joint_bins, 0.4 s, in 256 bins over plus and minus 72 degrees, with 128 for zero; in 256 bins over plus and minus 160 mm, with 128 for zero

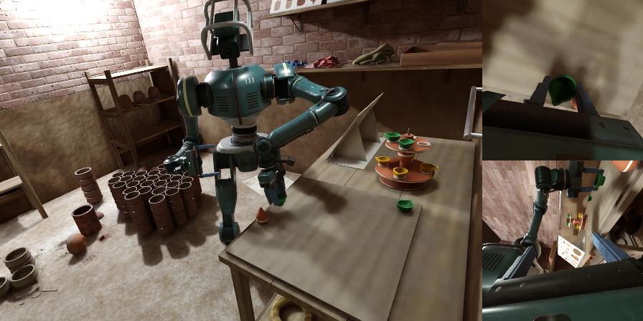R joints -33 8 17 125 -68 87 -16, 234 -128 184, 19 98 11, 35 4 -93, 110. L joints 86 26 -109 103 -111 81 137, 446 121 95, 17 21 -96, 82 -57 2, 47. Torso joints 412. Base. Camera 1267 54 655, -90 -6 -43, 0 99 -13

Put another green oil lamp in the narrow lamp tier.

128 128 128 128 128 128 128 255 130 132 128 133 127 128 125 96 128 128 128 128
